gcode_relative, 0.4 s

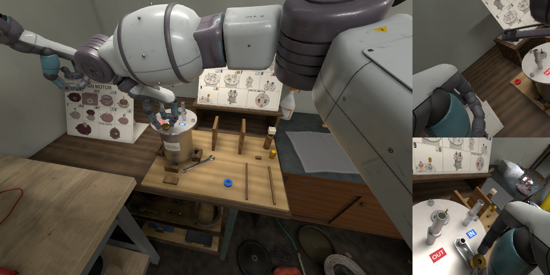R 652 246 259, 0 1 -100, 45 -89 -1, 14, tips 22 33 153, 24 80 154, 9 56 87. L 633 514 371, 0 0 -100, -98 19 0, 0, tips 24 -48 133, 28 -65 135, 9 -55 85. Base. Head 11 40. Camera 228 16 575, 76 14 -64, 19 -98 0

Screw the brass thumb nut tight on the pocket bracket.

T1 G91 G1 X0.0 Y0.0 Z0.0 A0.0 B0.0 C0.0 S9.1
T1 M100 (thumb) -19.2 6.9 0.6
T1 M100 (index) 16.6 -6.9 0.5
